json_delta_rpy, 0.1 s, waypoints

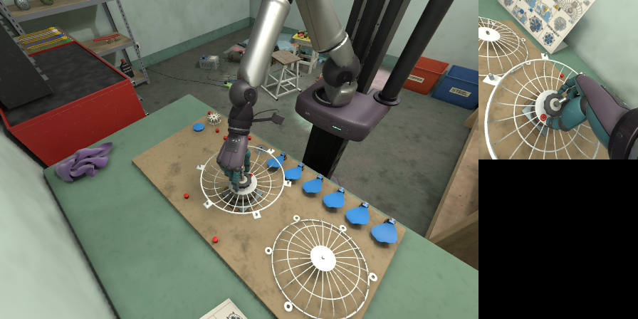R 534 -7 107, -5 12 -99, 94 35 -1, 40, tips 15 9 124, 15 84 126, 6 43 69, -10 41 60, -22 40 55. Base. Camera 795 263 626, -45 -48 -76, -70 71 -3

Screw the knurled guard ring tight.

{"arm": {"position": {"x": -0.3, "y": -0.1, "z": 0.1}, "rotation": {"roll": 0.0, "pitch": 0.1, "yaw": 5.0}, "thumb": {"thumb_x": 0.1, "thumb_y": 0.3, "thumb_z": 0.0}, "index": {"index_x": 0.0, "index_y": 0.9, "index_z": 0.0}, "middle": {"middle_x": 0.0, "middle_y": 0.0, "middle_z": 5.0}, "ring": {"ring_x": 0.0, "ring_y": 1.0, "ring_z": 4.0}, "little": {"little_x": 1.0, "little_y": -0.8, "little_z": 3.0}}, "base": {"forward": -0.4, "left": -0.4, "turn_left": 0.0}}
